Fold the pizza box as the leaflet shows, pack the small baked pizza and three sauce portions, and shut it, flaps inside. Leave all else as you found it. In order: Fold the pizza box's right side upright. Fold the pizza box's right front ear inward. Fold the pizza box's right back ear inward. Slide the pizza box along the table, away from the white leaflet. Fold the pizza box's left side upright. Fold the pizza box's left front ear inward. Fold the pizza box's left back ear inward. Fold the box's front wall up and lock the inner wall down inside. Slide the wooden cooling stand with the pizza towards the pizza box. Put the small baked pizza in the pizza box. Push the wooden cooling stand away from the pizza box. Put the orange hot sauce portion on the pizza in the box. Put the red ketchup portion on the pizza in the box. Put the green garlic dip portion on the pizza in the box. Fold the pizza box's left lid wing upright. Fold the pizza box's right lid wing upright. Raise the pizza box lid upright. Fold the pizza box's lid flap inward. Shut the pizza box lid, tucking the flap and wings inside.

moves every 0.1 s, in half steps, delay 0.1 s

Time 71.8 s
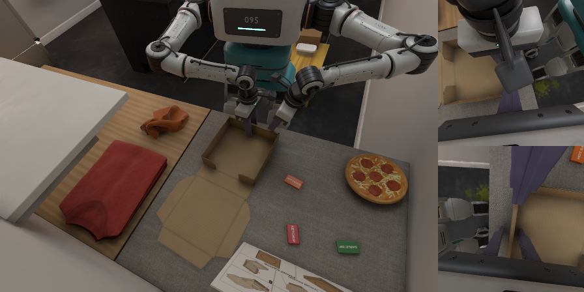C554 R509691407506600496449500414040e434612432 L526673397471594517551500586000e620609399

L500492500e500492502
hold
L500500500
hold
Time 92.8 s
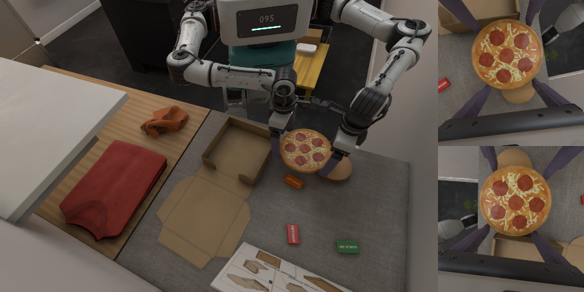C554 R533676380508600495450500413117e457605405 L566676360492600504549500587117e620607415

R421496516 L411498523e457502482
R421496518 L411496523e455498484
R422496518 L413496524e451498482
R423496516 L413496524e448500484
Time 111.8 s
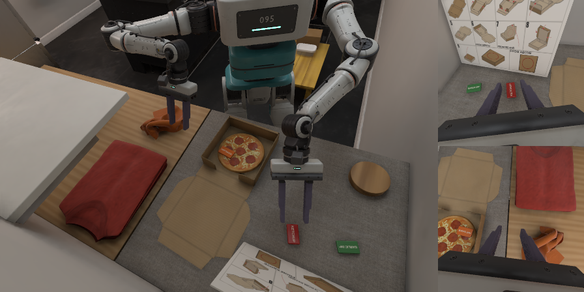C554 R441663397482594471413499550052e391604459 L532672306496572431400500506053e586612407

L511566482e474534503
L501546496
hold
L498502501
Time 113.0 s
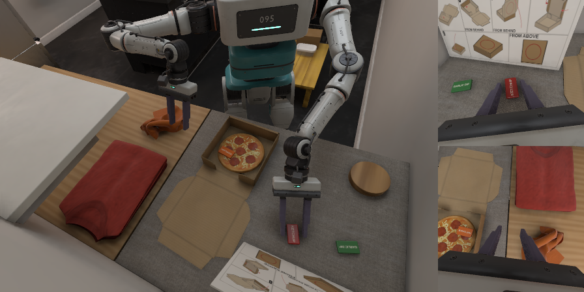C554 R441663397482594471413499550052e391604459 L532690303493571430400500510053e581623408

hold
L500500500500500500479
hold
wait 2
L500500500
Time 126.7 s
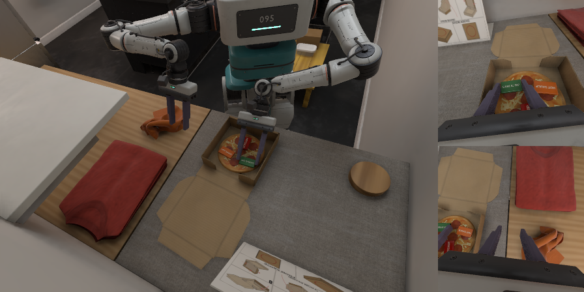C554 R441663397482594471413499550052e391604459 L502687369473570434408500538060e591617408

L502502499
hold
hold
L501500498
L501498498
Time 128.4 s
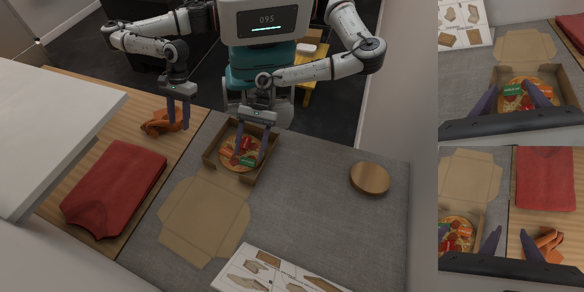C554 R441663397482594471413499550052e391604459 L502679369473571435408500538076e592612407

L500458500
L502486501
hold
hold
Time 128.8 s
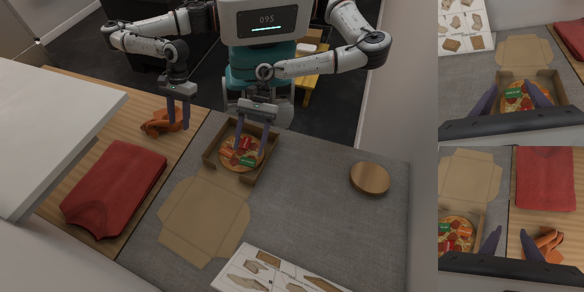C554 R441663397482594471413499550052e391604459 L502671369473571434408500538076e593608407

B500500499
B500500490
B500500474
R498500501 L496500501 B500500458
B500500445
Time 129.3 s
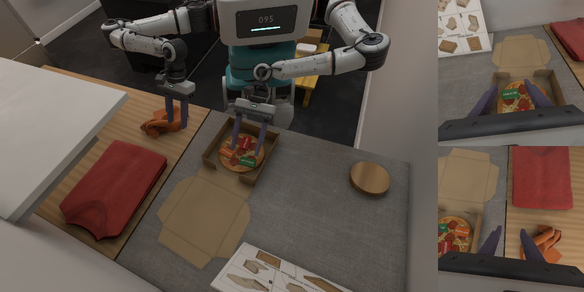C554 R437663400481594471415499553052e389604464 L497671370470570435409500541076e590608405

B500500439
R500500502 B500500438
B500500443
R500500500 B500500454
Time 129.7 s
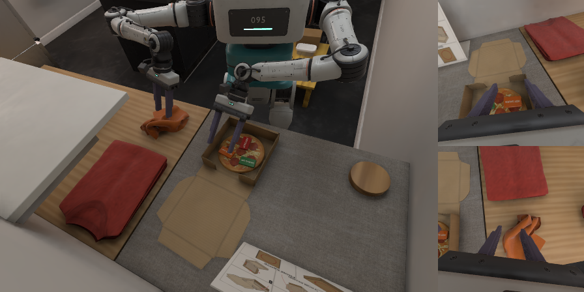C554 R421663418477594475426499567052e386604490 L474671377459571442418500557076e572608394

B500500470
B500500487
R502500496500500500500 L504500498
hold
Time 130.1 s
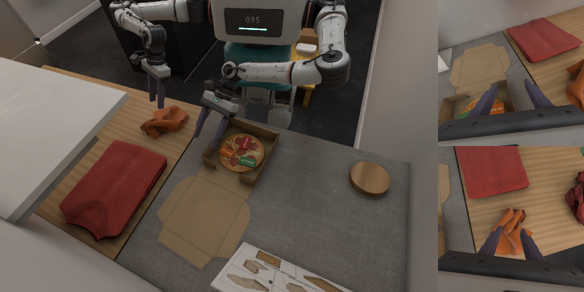C554 R414663429474594477433500575052e386604504 L463671383454571446424500565076e561608390

hold
hold
R522504461494496496500 L518500459506498498477
R546508422490492493500 L538500418510494497500
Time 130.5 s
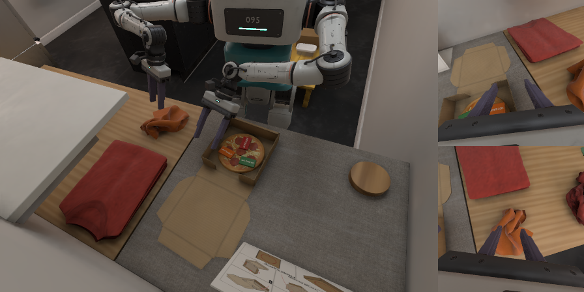C554 R414663428474594477433500574052e386604503 L463671382454570446424500565076e562608390

R555508409487492491500 L545502404512492497500
R553508411487492491500 L543502406512494497500e550490495
R551508411486492491500 L541498408512494497500e542486498
R553508411486492491500 L543500408512494495500
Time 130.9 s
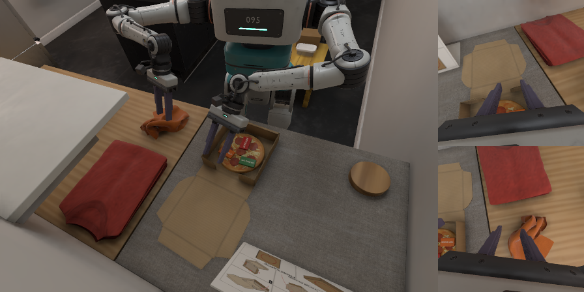C554 R425664410482593468429510570052e387604487 L472672363458576450421496561053e574607388

R553508411485492491500 L543502408512494495500
R553506411485492491500e521500441 L543500408512492497500
R553506411485492491500e523502443 L543500408512492497500
R553506411485492491500 L543500408512494495500
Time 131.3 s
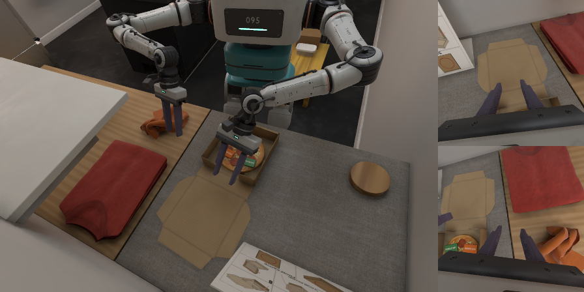C554 R437666390490590458426522564052e392605472 L482672342463582456418493556053e580606388

R553506411485490491500 L541500410512494495500e480502499
R551506411487490491500 L540506414510494495500e470504500
R551506411487492491500 L532528428508494498500
R553508411485492491500 L523554451506496498500
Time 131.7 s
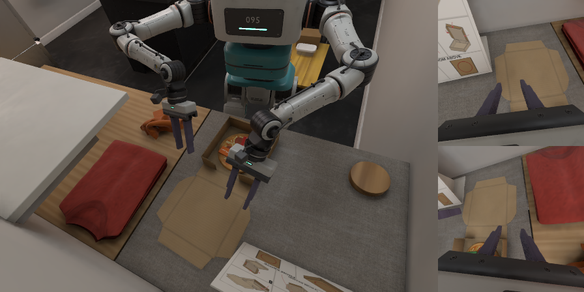C554 R449668370500587450424533557052e398607459 L491672322467587462415490552053e576608388

R551506411485492491500 L513568473
R550508413486492493500 L504568492
R542524428488494493500 L500544498
R531542446490494495500
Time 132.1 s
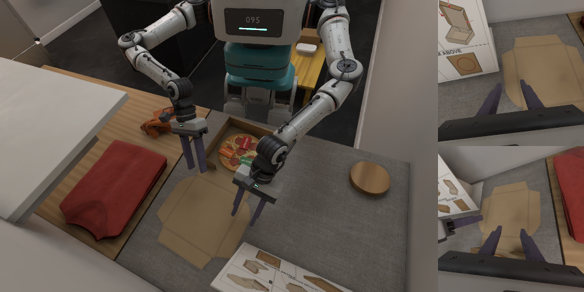C554 R461670351508581442424543548052e408612448 L494686315468588465414489550053e571616389

R515558471 L500500500
R504566492
R498544500
Re498502502
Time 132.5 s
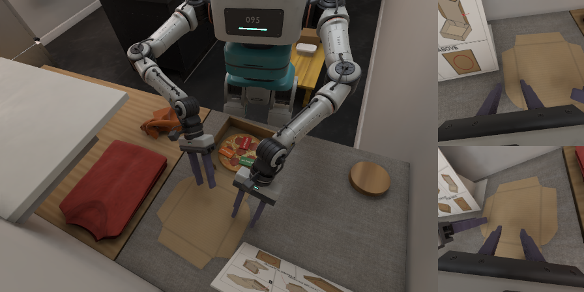C554 R466682343512578439423546545052e413620444 L494688315468588464414490550053e570617389

hold
hold
hold
hold
hold
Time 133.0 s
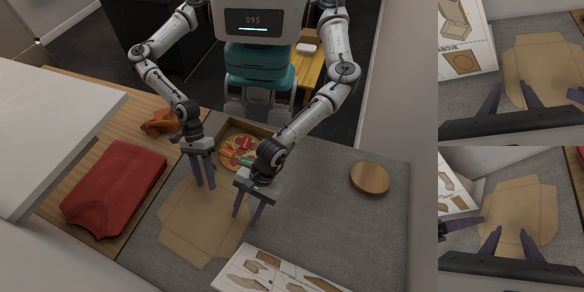C554 R465683343512578439423547544052e413620444 L494688315469588464414490550053e570617389

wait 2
R498518500 L498508500
R498536500 L498516500
R500550502 L496518502
R500556502 L496514502
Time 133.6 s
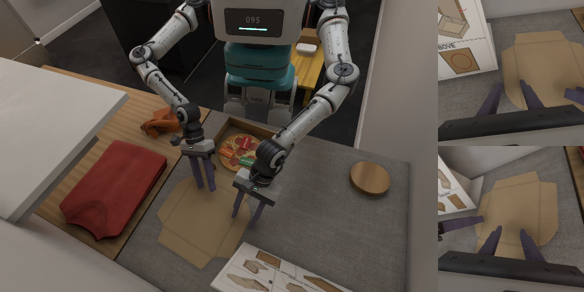C554 R465687343512578438423547544051e413622444 L494690315469588464414490550053e570618390

R500558500502500498500 L494512500
L490510499
R504558498 L484508501
R508558496 L478508505
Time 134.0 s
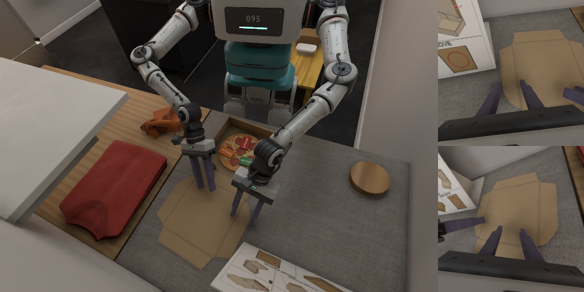C554 R465687343511577437423546544050e413623445 L493690317469588463414490550053e569619390

R512558493 L472508509
R514558493e514518493 L465508514
L457508518
R514556493 L451506523
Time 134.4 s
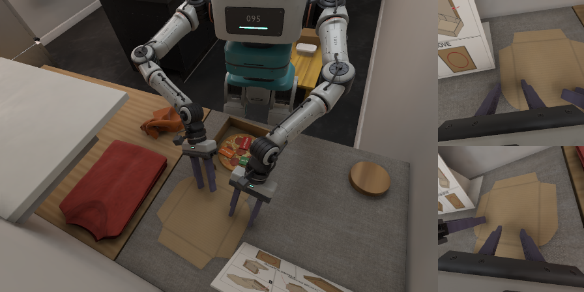C554 R465687343509578438422544545051e414622443 L492691317472588462413493549057e567619390

L449500525507506510500
L449492525509506512500
L449486525509506514500e496490498
R514556493 L449484525511506515500
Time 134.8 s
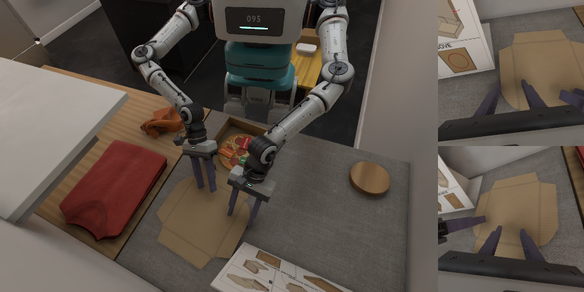C554 R465687343508579439422543545052e415622443 L492689317472588461412494548059e566618390

R510556495 L455484522511506515500
R506556498 L463486520
R504556500 L479492511509506512504
R502556500 L496500500
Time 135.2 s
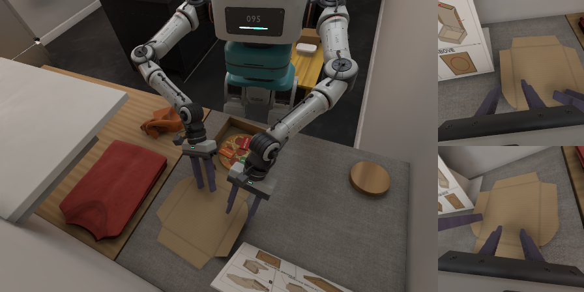C554 R465687343509578438422544545050e414622443 L490684317468587463413489549056e568615390

R500556500 L511510489
L535518472502498502510
R502556500 L523528481
L502532494
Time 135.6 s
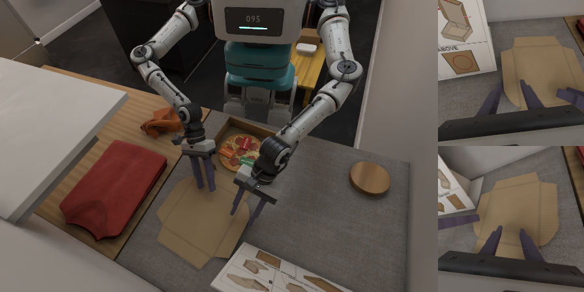C554 R465687343510577437423546544049e413622444 L494686316464587466415484549052e571617389

L480518505504500506500
L465498514507500512490
R500556500 L461480516509500514500
L457468518511502515500
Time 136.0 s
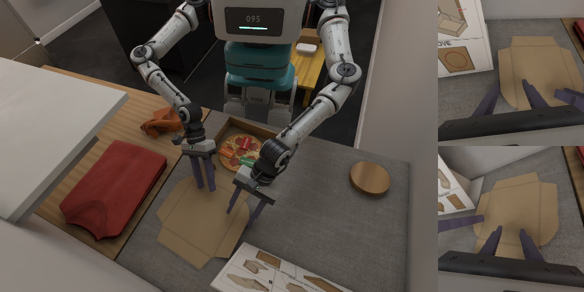C554 R465687343510577437423546544050e413622444 L491687317460586468415479548065e571619390

L438472531513504521500
L420488542515504523500e486502501
L418520544517504523500
R502558500 L430556536515504519500
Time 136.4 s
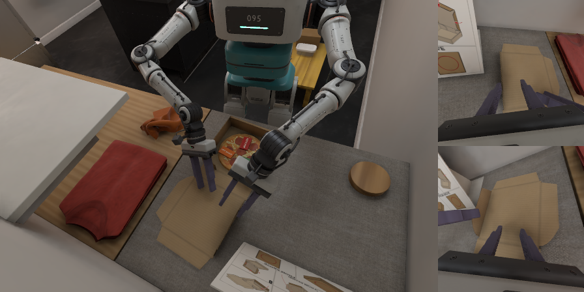C554 R465687343510577437423546544050e414622444 L482678323449582474419465547053e572617389

R502558500 L468566510509502512500
L492552496504500506500
R502558500 L502532494
hold
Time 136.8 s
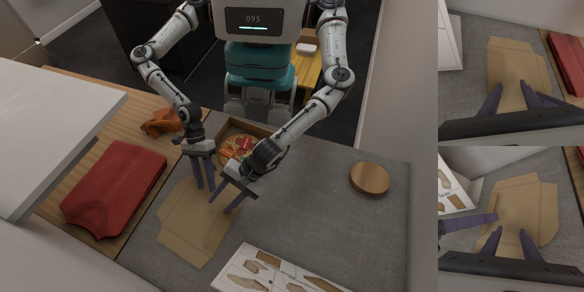C554 R465687343510577437423546544049e413623444 L475686327443579478422457546051e568623391

hold
R500544500 L509488487502500496500
R498528500504502494500 L513460487500502492500
R498502500 L512446501500502496500
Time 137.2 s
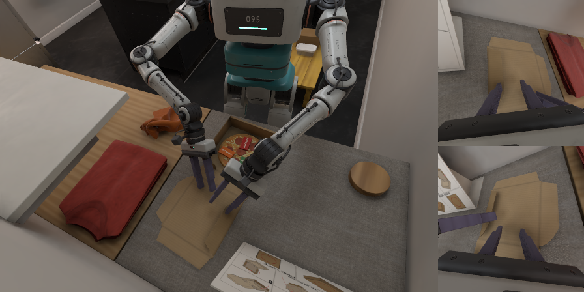C554 R465687343510577438423546544050e413622444 L476683326444580478422457546053e569623390

R492478500504502498500 L507450522502502502500
R460470502506500508500 L502474544504500506500
R430476504511500517500e490462503 L497504558504500508500e548500500
R420490506513500523500e494464500 L494538540504500506500
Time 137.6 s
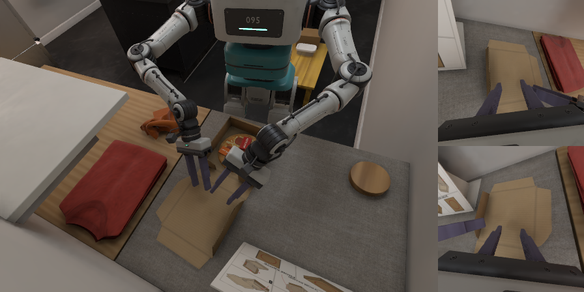C554 R459683344507581441422541547052e412620444 L477675332442579480423456546053e576618389

R426494508515500523500e502472494 L497554514502500504500
R435502511515500523500 L500540504
R447510515515500523500 L500514502
R461526514511500519500 L500502500
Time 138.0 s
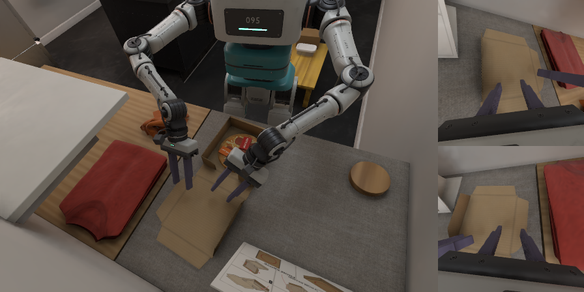C554 R443682346491587451416520550052e411613444 L477683336440578481424453545053e580622390

R474538509507500514500 L500502500
R486528505504500508500
R496508502
hold
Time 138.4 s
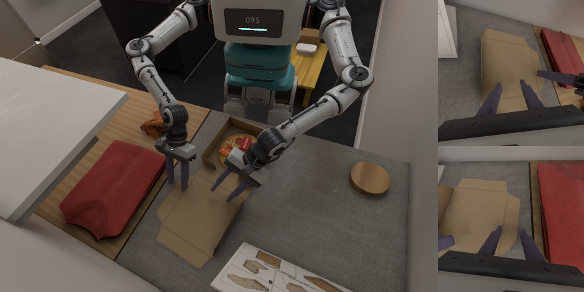C554 R438688348484588455415510551052e413614443 L477683336440578481424453545053e580622390

hold
R500510500 L500520500
R502518500 L500540500
R502520498 L500550500
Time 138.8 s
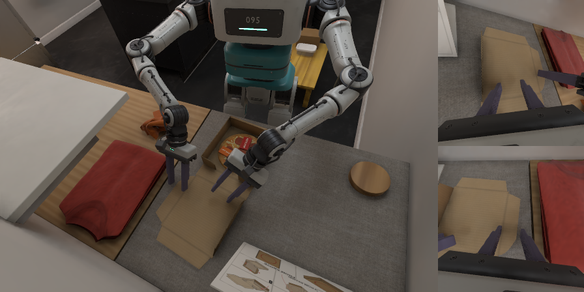C554 R438689348484588455415510551052e413614443 L477686336440578481424453545053e580623390

R502516498 L500556500
R504512496 L500556502
R507510490 L500556502
R513510485 L496556504
